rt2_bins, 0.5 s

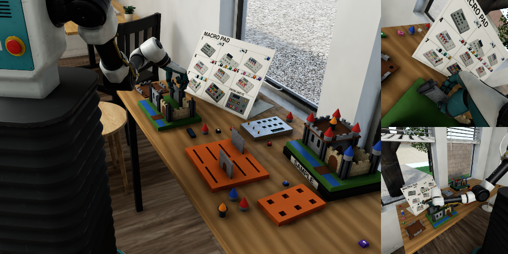R 572 -351 79, -10 -6 -99, 55 -84 0, 23, tips 15 28 125, 24 65 125, 7 66 125, -10 41 62, -22 39 57. Base. Camera -873 -533 728, 86 7 -50, 9 -100 0

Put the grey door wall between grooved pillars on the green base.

0 110 125 175 130 126 125 194 128 128 128 128 128 128 128 128 128 128 128 130 128 128 129 128 128 128
